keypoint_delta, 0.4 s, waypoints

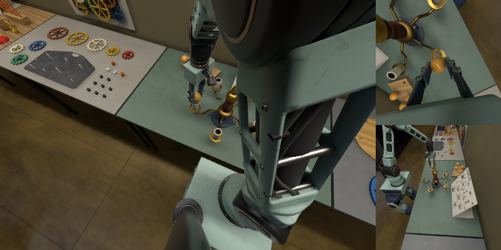R 37 503 391, -1 100 0, -72 0 -70, 42. Base. Camera 683, 0 90 44, 100 0 0

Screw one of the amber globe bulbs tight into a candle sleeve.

R500500501512501467489500531 B500500500
